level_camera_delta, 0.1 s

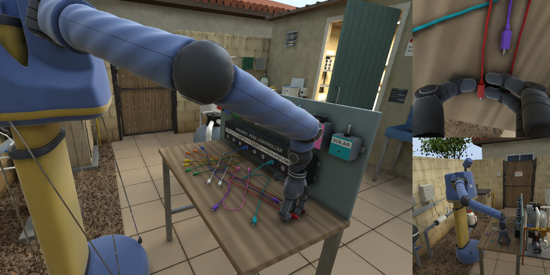R 339 545 663, 6 100 6, 73 -9 68, 16, tips 0 -21 159, 15 17 160, -15 18 160. Base. Camera 550, 1 33 94, 100 -2 0

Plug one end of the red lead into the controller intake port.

R501502501497500502492t500503500i500495500m500495500 B500500500
